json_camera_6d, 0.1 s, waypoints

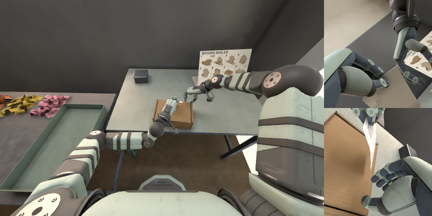R 169 -46 679, -8 64 77, -89 -39 24, 27, tips 13 20 104, 18 59 105, 4 61 105, -10 62 103. L 84 -33 609, 41 -30 86, -25 87 42, 0, tips 12 -37 104, 17 -46 105, 3 -44 104, -10 -41 101. Base. Head 0 52. Camera 1433, 0 -61 -79
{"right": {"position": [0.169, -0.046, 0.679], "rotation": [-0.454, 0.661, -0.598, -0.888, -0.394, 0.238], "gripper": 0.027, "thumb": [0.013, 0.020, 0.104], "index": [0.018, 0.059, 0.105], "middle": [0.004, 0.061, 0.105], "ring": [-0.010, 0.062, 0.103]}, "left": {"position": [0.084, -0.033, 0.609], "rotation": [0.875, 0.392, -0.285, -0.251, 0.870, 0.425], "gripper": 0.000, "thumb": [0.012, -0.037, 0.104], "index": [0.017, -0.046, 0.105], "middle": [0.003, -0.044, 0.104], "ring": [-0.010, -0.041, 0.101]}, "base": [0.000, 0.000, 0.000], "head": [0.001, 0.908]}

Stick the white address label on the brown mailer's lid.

{"right": {"position": [0.178, -0.051, 0.685], "rotation": [-0.376, 0.694, -0.614, -0.924, -0.326, 0.198], "gripper": 0.031, "thumb": [0.013, 0.017, 0.105], "index": [0.018, 0.061, 0.106], "middle": [0.004, 0.061, 0.105], "ring": [-0.010, 0.062, 0.103]}, "left": {"position": [0.103, -0.035, 0.628], "rotation": [0.870, 0.399, -0.289, -0.255, 0.867, 0.429], "gripper": 0.000, "thumb": [0.014, -0.052, 0.097], "index": [0.017, -0.037, 0.101], "middle": [0.004, -0.038, 0.101], "ring": [-0.010, -0.040, 0.100]}, "base": [0.000, 0.000, 0.000], "head": [-0.008, 0.906]}
